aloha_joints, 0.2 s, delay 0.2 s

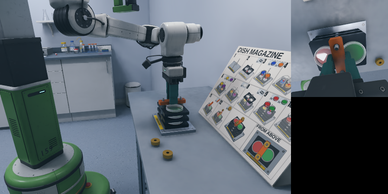R joints -79 79 94 122 -79 -93 -83, 656 104 96, 0 0 -100, 63 -78 0, 25. Torso joints 404. Base. Camera 922 -525 333, -49 81 -31, 86 50 -4
[-1.378, 1.378, 1.633, 2.136, -1.372, -1.623, -1.441, 0.27, 0.404, 0.000, 0.000, 0.000]

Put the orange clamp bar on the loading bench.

[-1.370, 1.414, 1.565, 2.149, -1.441, -1.661, -1.455, 0.17, 0.404, 0.000, 0.000, 0.000]
